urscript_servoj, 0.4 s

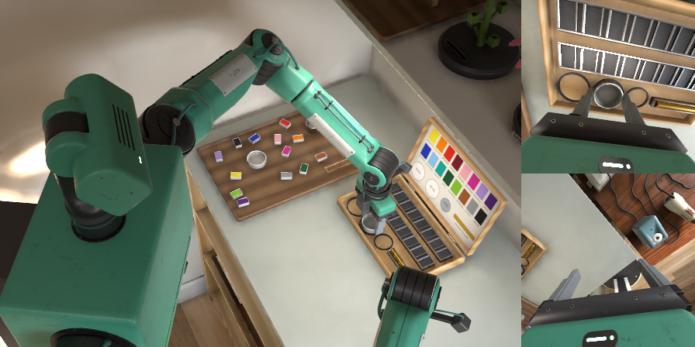R joints 63 9 -72 92 -117 103 -105, 540 50 238, 0 0 -100, 0 -100 0, 110. L joints 53 67 -89 89 75 -56 58, 495 495 28, 0 0 -100, 53 -85 1, 53. Torso joints 842. Camera 400 -592 1509, -11 63 -77, 99 12 -4
servoj([1.0921, 0.1636, -1.2512, 1.6044, -2.0487, 1.7957, -1.8328]) # right
rq_move(0) # right
servoj([0.9206, 1.1741, -1.5567, 1.5465, 1.3041, -0.9783, 1.0124]) # left
rq_move(132) # left
set_torso([0.842])

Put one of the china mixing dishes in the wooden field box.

servoj([1.0930, 0.1620, -1.2511, 1.6019, -2.0482, 1.7961, -1.8336]) # right
servoj([0.9155, 1.1683, -1.5587, 1.5367, 1.3050, -0.9715, 1.0090]) # left
rq_move(98) # left
